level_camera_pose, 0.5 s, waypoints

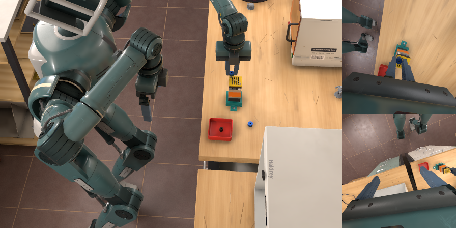R -95 1076 874, 0 100 0, 20 0 98, 110. L 147 1312 1178, 0 100 0, 100 0 -2, 16. Base. Camera 1448, -3 79 61, 100 4 0
R476769468500600500520500598110 L537828544500600500600500498016 B500500500

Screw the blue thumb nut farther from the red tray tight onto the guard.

L536830544500600500600500497000 B499500500
